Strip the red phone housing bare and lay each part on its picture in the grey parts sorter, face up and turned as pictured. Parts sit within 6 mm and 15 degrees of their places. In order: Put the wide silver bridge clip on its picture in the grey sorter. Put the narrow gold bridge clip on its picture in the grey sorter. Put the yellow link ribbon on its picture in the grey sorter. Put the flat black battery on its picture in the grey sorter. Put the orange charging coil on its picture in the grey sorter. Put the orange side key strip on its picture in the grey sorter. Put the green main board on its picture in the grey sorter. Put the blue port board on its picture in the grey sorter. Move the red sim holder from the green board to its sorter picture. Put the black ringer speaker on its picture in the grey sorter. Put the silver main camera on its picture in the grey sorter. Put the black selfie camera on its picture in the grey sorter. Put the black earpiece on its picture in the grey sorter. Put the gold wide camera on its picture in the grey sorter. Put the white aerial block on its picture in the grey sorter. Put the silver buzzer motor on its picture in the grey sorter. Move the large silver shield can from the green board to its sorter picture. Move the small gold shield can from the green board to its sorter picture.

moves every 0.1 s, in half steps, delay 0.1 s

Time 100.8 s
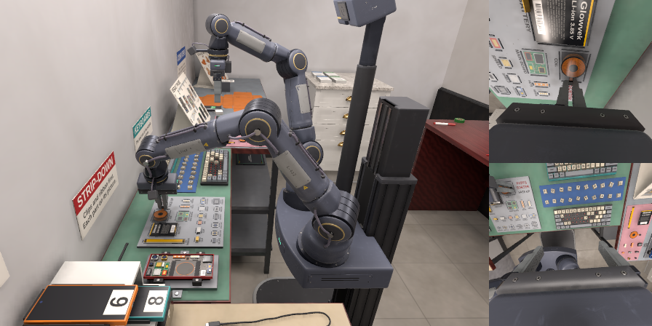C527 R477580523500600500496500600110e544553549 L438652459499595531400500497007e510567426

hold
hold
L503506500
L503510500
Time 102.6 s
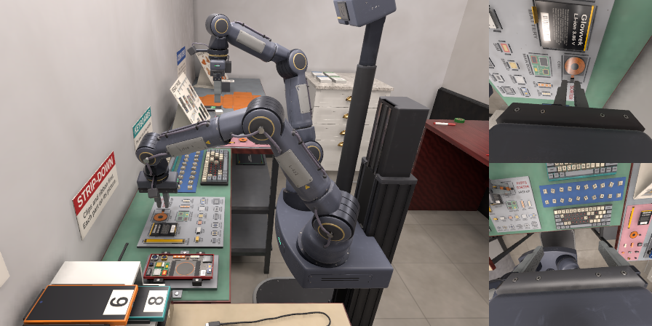C527 R477580523500600500496500600110e544553549 L440648454499596528400500497013e514564423

L537488405486500499500
L542494395483500499500
L547498389483500499500
L547498389483500499500
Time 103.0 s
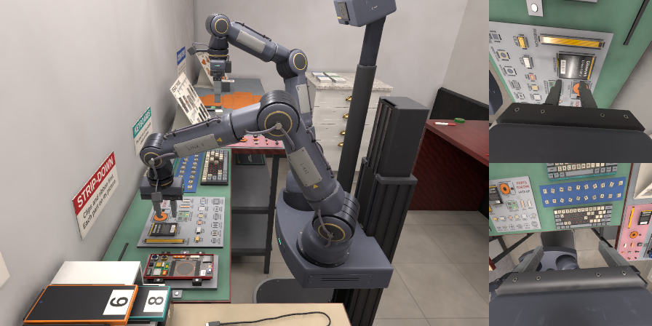C527 R477580523501600500496500600110e544553549 L447646436499598519400500497034e520560418

L544498388483500499500
L542498395483500499500
L539500407483500499500
L531500425486500499500
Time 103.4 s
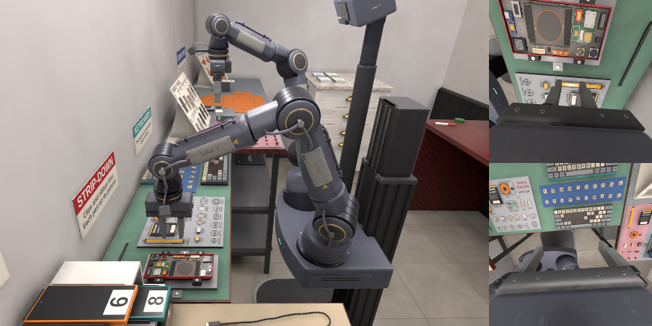C527 R477580523501600500496500600110e544553549 L457646411499600506400500497034e530556410

L523500446492500500500
L514504468494500500500
L508506485
L503510494
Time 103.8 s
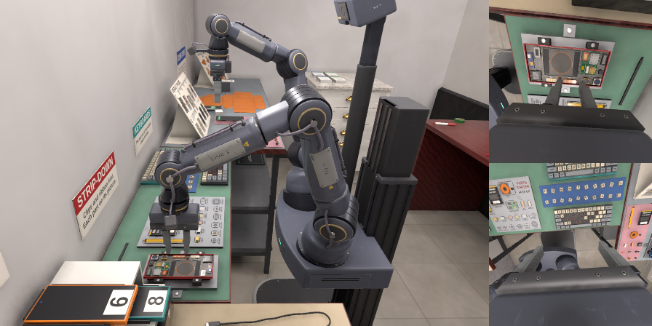C527 R477580523500600500496500600110e544553549 L460647401500600501400500497034e532555408

L503510497
L503506500
hold
hold
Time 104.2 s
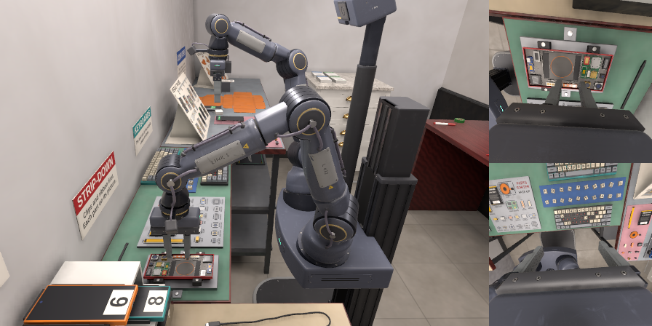C527 R477580523500600500496500600110e544553549 L461649400500600500400500497034e531556408

hold
hold
hold
L501498501
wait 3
L501508501
L501514501
L501514501
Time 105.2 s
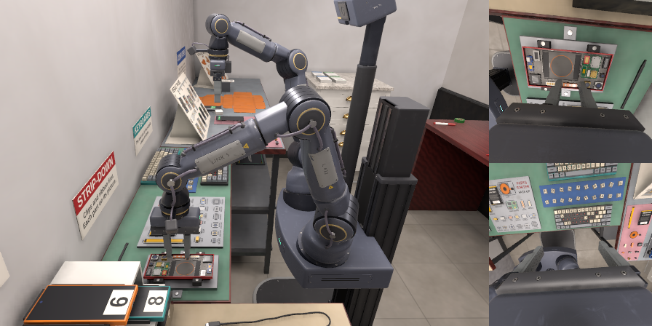C527 R477580523500600500496500600110e544553549 L461650401500600500400500497034e530556409

L501508499
L501504499
hold
hold
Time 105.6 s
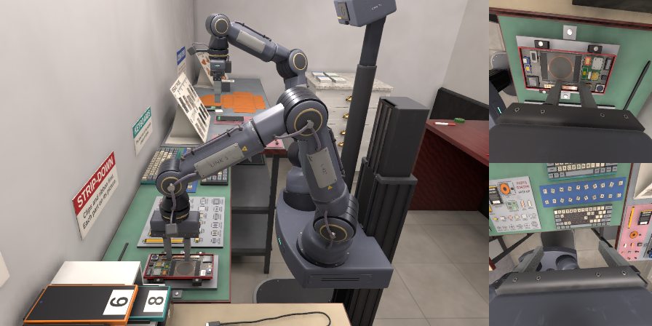C527 R477580523500600500496500600110e544553549 L461652400500600500400500497034e530556409

L501500501500500500492
hold
L503498500
hold
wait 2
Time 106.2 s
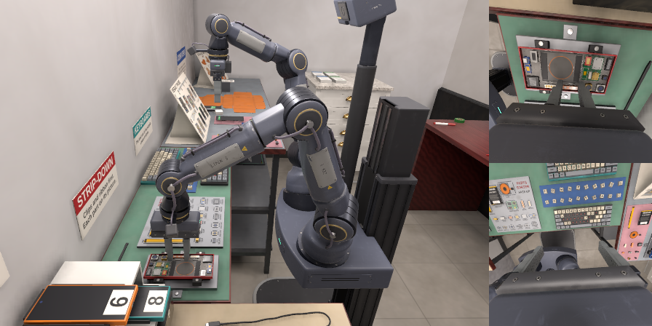C527 R477580523500600500496500600110e544553549 L461652400500600500400500497029e530556409

hold
L501498501500500500495
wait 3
L501500499
hold
L501494499
L501486501
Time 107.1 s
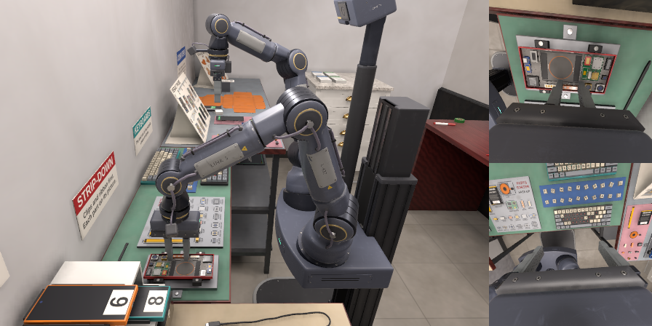C527 R477580523500600500496500600110e544553549 L461652400500600500400500497029e530556409

L501478507
L501472518
L497478538
L495486559
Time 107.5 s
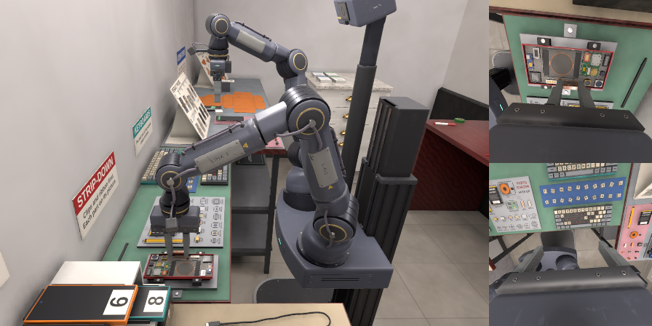C527 R477580523500600500496500600110e544553549 L461648402500600500400500497029e531556409

L493496583
L490498604
L490500619
L490498619
